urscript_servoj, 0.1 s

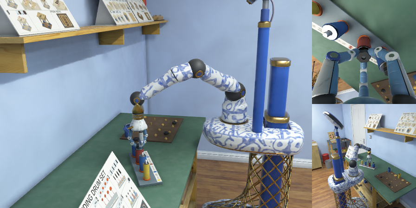R joints -54 56 -35 76 33 59 70, 529 318 116, 0 0 -100, 56 -83 0, 23, tips 0 -20 145, 17 9 145, -17 9 146. Torso joints 534. Base. Camera 43 1728 772, 26 -93 -28, -97 -26 -3
servoj([-0.9453, 0.9707, -0.6043, 1.3212, 0.5802, 1.0221, 1.2266])
rq_move(214)
set_thumb([0.000, -0.020, 0.145])
set_index([0.017, 0.009, 0.145])
set_middle([-0.017, 0.009, 0.146])
set_torso([0.534])
set_base([0.000, 0.000, 0.0000])

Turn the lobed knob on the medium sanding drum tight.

servoj([-0.9592, 0.9775, -0.6311, 1.3186, 0.6033, 1.0340, 1.3544])
rq_move(241)
set_thumb([0.000, 0.001, 0.134])
set_index([-0.012, -0.006, 0.126])
set_middle([0.012, -0.007, 0.126])
set_base([0.000, 0.000, -0.0001])
